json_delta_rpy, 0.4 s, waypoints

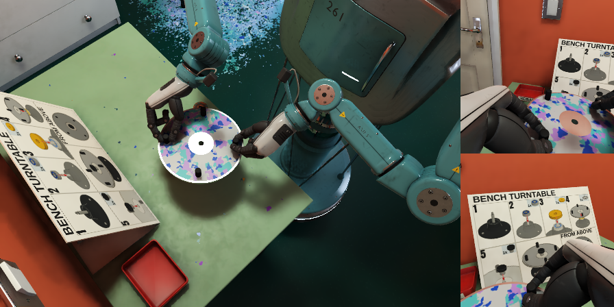R 497 -155 155, 44 52 -73, 77 -64 0, 2, tips 15 35 123, 16 58 124, 6 45 63. L 384 -35 155, 34 -63 -70, -88 -47 0, 1, tips 15 -35 124, 17 -58 125, 7 -45 63. Base. Camera 666 201 899, -31 -28 -91, -73 68 4

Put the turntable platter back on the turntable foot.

{"right": {"position": {"x": 6.9, "y": -48.9, "z": -9.3}, "rotation": {"roll": 0.0, "pitch": -0.1, "yaw": 0.0}, "grip": 0.00, "thumb": {"thumb_x": 1.3, "thumb_y": 14.7, "thumb_z": -5.1}, "index": {"index_x": 2.0, "index_y": -13.6, "index_z": -5.2}, "middle": {"middle_x": 0.0, "middle_y": 0.1, "middle_z": 0.0}}, "left": {"position": {"x": 7.3, "y": -47.3, "z": -9.7}, "rotation": {"roll": -0.1, "pitch": -0.1, "yaw": 0.0}, "grip": 0.00, "thumb": {"thumb_x": 4.0, "thumb_y": -17.0, "thumb_z": -6.0}, "index": {"index_x": 2.0, "index_y": 16.0, "index_z": -6.0}, "middle": {"middle_x": 0.0, "middle_y": 0.0, "middle_z": -0.1}}, "base": {"forward": -0.2, "left": 0.0, "turn_left": 0.0}}
